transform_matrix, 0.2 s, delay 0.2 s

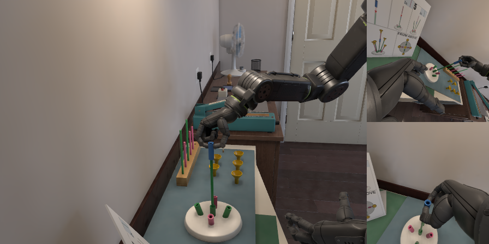R 527 -219 193, 24 48 -84, 90 -43 1, 3, tips 15 26 90, 15 48 92, 5 37 55, -8 35 49, -18 34 44. L 397 50 191, -22 -96 -15, -88 13 45, 81, tips 13 10 103, 18 -89 104, 3 -90 105, -11 -90 102, -24 -88 86. Base. Camera 678 455 533, -12 -93 -36, -99 15 -5
right matrix: 0.353 0.905 0.239 0.527 0.767 -0.426 0.480 -0.219 0.536 0.014 -0.844 0.193; gripper: 0.003; thumb: 0.015 0.026 0.090; index: 0.015 0.048 0.092; middle: 0.005 0.037 0.055; ring: -0.008 0.035 0.049; little: -0.018 0.034 0.044
left matrix: 0.414 -0.883 -0.220 0.397 -0.232 0.132 -0.964 0.050 0.880 0.450 -0.150 0.191; gripper: 0.081; thumb: 0.013 0.010 0.103; index: 0.018 -0.089 0.104; middle: 0.003 -0.090 0.105; ring: -0.011 -0.090 0.102; little: -0.024 -0.088 0.086
base: 0.000 0.000 0.000

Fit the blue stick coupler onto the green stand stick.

right matrix: 0.353 0.905 0.238 0.527 0.767 -0.426 0.480 -0.218 0.536 0.013 -0.844 0.192; gripper: 0.005; thumb: 0.015 0.025 0.090; index: 0.015 0.049 0.092; ring: -0.008 0.035 0.048; little: -0.018 0.034 0.045
